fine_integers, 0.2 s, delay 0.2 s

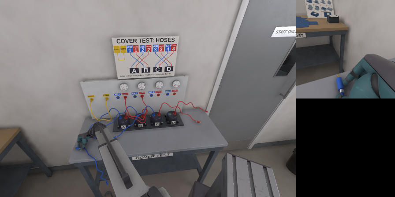R 679 -214 866, 9 53 -84, 99 -16 0, 6, tips 15 30 122, 15 67 123, 6 36 86, -8 31 78, -18 32 71. Base. Head -64 35. Camera -9 91 1696, 35 -74 -58, -90 -43 0
67933,-21436,86642,-20607,-17614,-6082,606,1544,3028,12243,1509,6674,12278,624,3594,8645,-826,3135,7772,-1821,3174,7059,0,0,0,-11230,6149

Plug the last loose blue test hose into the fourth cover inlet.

67919,-21365,86327,-20605,-17616,-6054,5,1519,3815,12164,1490,6684,12277,648,3582,8642,-831,3122,7748,-1763,3134,7014,0,1,0,-11228,6149
